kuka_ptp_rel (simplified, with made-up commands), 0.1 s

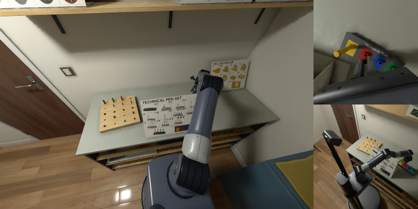R joints 29 69 39 6 70 -69, 639 -298 932, 8 6 -100, 62 -78 0, 12. Torso joints 576. Base. Head -9 49. Camera 19 139 1598, 64 -11 -76, -16 -99 0

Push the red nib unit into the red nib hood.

PTP_REL {A1 -0.02, A2 -0.02, A3 0.17, A4 0.00, A5 -0.15, A6 0.00}
GRIP(0.0)
